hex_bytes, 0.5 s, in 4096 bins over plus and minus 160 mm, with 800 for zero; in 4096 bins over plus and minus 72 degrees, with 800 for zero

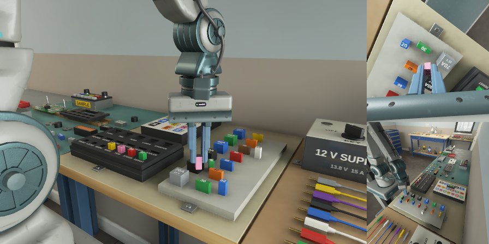R 29 200 443, 1 100 1, -100 1 -7, 11. Base. Camera 275, 0 29 96, 100 0 0

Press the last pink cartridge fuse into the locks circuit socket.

5DDB0B6B87FE7FCB45FFF800800800
